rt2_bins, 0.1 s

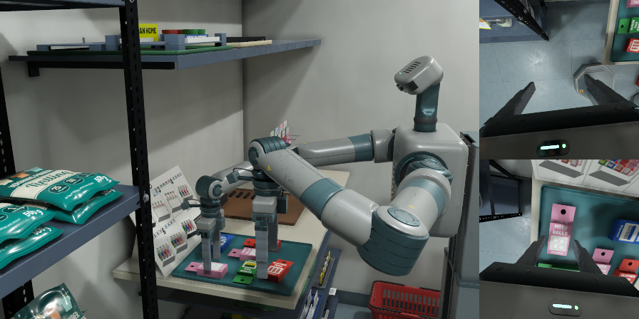R 697 96 49, 0 -1 -100, -10 -100 1, 72. L 443 460 267, 0 0 -100, 0 -100 0, 128. Base. Camera 262 1459 788, 23 -94 -26, -97 -23 -2

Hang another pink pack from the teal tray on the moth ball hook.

0 128 128 123 128 128 128 112 128 128 128 128 128 128 0 128 128 128
